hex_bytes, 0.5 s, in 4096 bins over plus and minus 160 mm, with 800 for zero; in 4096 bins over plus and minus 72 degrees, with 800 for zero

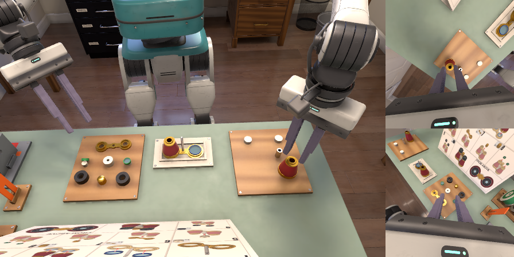R -279 441 398, 43 79 -44, -71 0 -70, 35. L 210 470 325, 0 100 0, -76 0 65, 26. Base. Camera 559, -2 76 65, 100 3 0

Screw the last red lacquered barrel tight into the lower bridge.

800800800800800800B997FE803924800800800CCE800800800
